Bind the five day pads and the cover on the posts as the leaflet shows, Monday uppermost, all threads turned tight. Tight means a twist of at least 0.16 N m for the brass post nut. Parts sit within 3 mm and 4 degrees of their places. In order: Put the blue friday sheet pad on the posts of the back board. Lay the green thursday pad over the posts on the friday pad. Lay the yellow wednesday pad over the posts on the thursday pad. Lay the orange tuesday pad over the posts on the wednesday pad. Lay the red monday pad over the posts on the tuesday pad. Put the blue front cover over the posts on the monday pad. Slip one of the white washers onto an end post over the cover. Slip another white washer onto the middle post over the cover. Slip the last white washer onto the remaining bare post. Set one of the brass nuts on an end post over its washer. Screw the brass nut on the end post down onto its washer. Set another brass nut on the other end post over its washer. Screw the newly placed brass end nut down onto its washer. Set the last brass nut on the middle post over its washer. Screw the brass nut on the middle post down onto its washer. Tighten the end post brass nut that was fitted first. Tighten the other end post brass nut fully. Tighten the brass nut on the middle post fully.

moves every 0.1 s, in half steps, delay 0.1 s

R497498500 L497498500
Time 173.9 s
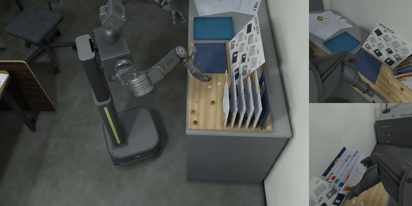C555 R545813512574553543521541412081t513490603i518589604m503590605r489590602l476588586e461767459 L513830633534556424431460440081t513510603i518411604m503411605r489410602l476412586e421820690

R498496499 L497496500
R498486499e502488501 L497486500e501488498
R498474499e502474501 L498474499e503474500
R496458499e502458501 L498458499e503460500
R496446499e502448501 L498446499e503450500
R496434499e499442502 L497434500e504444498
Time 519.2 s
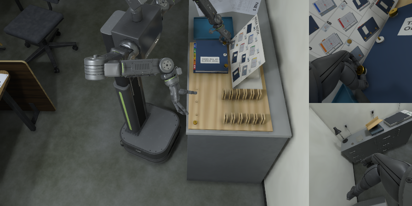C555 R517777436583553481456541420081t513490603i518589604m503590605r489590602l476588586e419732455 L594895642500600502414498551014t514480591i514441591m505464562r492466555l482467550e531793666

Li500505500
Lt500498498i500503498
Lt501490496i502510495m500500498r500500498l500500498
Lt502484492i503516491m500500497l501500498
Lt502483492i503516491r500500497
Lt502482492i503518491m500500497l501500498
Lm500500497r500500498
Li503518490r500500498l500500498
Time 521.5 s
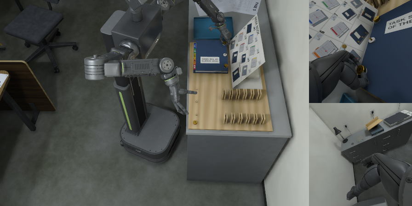C555 R517777436583553481456541420081t513490603i518589604m503590605r489590602l476588586e419732455 L595895642500600502432498573010t518476590i515444592m506463553r492465547l482465543e531796665

L495500496500518500500
Lt498483492i503518489r499499499
hold
hold
hold
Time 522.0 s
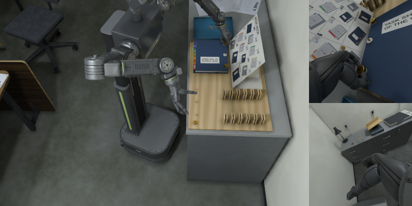C555 R517777436583553481456541420081t513490603i518589604m503590605r489590602l476588586e419732455 L595895642500600502438498579010t518476590i515444592m506463553r491464547l482465543e532797664

L495500496500512500500
L495500496500518500500
L495500496500518500500
hold
hold
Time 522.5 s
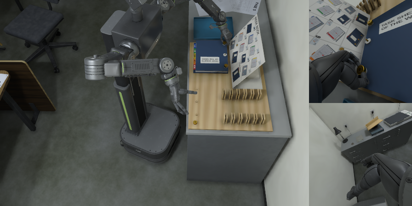C555 R517777436583553481456541420081t513490603i518589604m503590605r489590602l476588586e419732455 L595895642500600502444498583010t518476590i515444592m506463553r491464547l482465543e532797663

hold
hold
L497498500500500500500
hold
hold
Lt496483492i503519488
L497498500500500500500
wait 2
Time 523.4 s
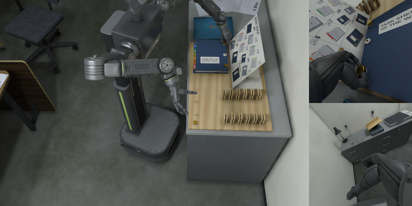C555 R517777436583553481456541420081t513490603i518589604m503590605r489590602l476588586e419732455 L595895642500600502444498583010t517476591i515444592m506463553r491464547l482465543e533798663

hold
Lt498488495i502514492
Lt499496499i500505498
Lt500501500i500499500
Lt500502500
Lt500503500i501498500
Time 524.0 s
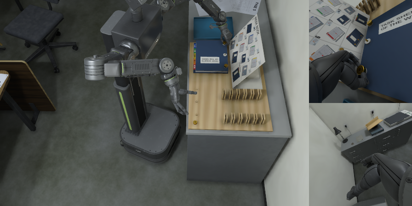C555 R517777436583553481456541420081t513490603i518589604m503590605r489590602l476588586e419732455 L595895642500600503444498583011t517477591i514444592m506463553r491464547l482465543e533797663

Lt499503500i500498500
Lt500502500i500498500
hold
Lt499500500m500501503r500501502l500500501
L498498499t498500500m500500505r500501503l501502503
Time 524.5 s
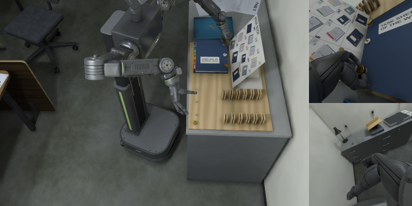C555 R517777436583553481456541420081t513490603i518589604m503590605r489590602l476588586e419732455 L595895642500600502445498583016t517480591i515441592m506463553r491464547l482465543e533798663

Li499500499m500500505r501503504l501502504
Lt498500500m500500505r500501505l500501502
Lm500500504l500500501
Lm500500503r500500503l500500501
Lt499501500m500500502
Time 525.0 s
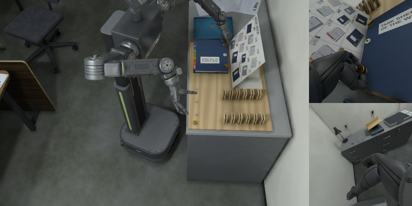C555 R517777436583553481456541420081t513490603i518589604m503590605r489590602l476588586e419732455 L595895642500600502445498583016t514480591i514441591m506463561r491466553l482467547e533798663

L496486499500502500500t499504500i499497500r500500502l500500501
L496468499l500500501
L489448484500504500500i500497500l500500501
L482436461500506500500i500499500l501500501
L470438431500510503500l501500501
L458452401499514504500l501500501
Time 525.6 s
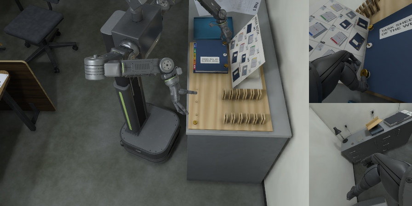C555 R517777436583553481456541420081t513490603i518589604m503590605r489590602l476588586e419732455 L594888640500600503446498584021t514484591i514437592m506463562r492466555l482467548e531792666

L449466382499520507500l500500501
L444476373499524507500l500500501
L441484371499528507500
L436488370499532504500
L435494369499536504500
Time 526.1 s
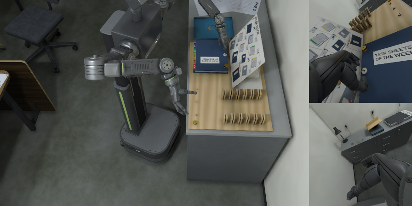C555 R517777436583553481456541420081t513490603i518589604m503590605r489590602l476588586e419732455 L584881617496600503459496591021t513484591i514437592m506463562r492466555l482467550e530788667

L434498370500538503500
L432504372499540502500e550512448
L431508373500542500500
L430512372500546500500
L428516374500546500500
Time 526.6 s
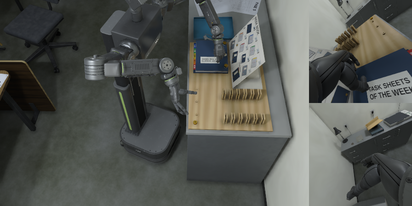C555 R517777436583553481456541420081t513490603i518589604m503590605r489590602l476588586e419732455 L571881590496600504485495599021t513484591i514437592m506463562r492466555l482467550e539790659

L431518373498546499500
L430520375500546497500
L433522375500544497500e551526388
L434522373500542497500
L437520373500540497500
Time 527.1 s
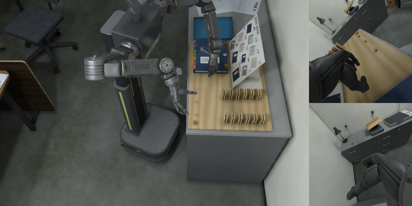C555 R517777436583553481456541420081t513490603i518589604m503590605r489590602l476588586e419732455 L557886564499600506518494598021t513484591i514437592m506463562r492466555l482467550e551795640

L438518371498538496500
L441516371497534498500
L442514369497530498500
L446510367497526500500
L449508367497522500500
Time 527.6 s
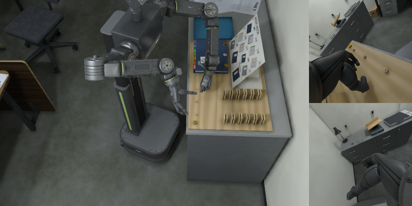C555 R517777436583553481456541421081t513490603i518589604m503590605r489590602l476588586e419732455 L545890537502600506543494590021t513484591i514437592m506463562r492466555l482467550e556802614

L452504366497518500500
L454500366496514499500
L457498366494510501500
L460494365494508501500
L462494369493506502500
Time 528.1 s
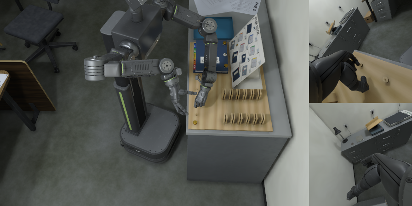C555 R517777436583553481456541421081t513490603i518589604m503590605r489590602l476588586e418732455 L536891508502600504555496584021t513484591i514437592m506463562r492466555l482467550e551809588

L466496375
L473512401494500501500
L485532438e428548439
L494538475
L500530497
